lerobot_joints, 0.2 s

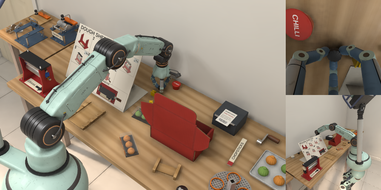R joints 14 56 56 3 60 -164, 629 -165 873, 1 0 -100, -85 53 -1, 23, tips 0 -18 146, 19 11 146, -16 9 146. Torso joints 282. Base. Camera -594 -714 2076, 64 34 -69, 47 -88 0
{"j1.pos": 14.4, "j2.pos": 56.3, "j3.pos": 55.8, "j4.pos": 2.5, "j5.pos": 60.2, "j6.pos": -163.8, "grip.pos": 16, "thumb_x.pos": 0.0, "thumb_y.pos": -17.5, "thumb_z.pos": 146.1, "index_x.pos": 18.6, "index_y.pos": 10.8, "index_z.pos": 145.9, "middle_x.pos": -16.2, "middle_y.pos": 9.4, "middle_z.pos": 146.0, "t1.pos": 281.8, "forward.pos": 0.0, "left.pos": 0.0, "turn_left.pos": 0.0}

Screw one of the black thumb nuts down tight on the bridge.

{"j1.pos": 14.4, "j2.pos": 56.3, "j3.pos": 55.8, "j4.pos": 2.5, "j5.pos": 60.2, "j6.pos": -163.8, "grip.pos": 5, "thumb_x.pos": 0.0, "thumb_y.pos": -2.3, "thumb_z.pos": 139.3, "index_x.pos": 0.3, "index_y.pos": 0.0, "index_z.pos": 136.2, "middle_x.pos": 0.7, "middle_y.pos": -0.5, "middle_z.pos": 136.2, "t1.pos": 281.8, "forward.pos": -0.1, "left.pos": 0.2, "turn_left.pos": 0.0}
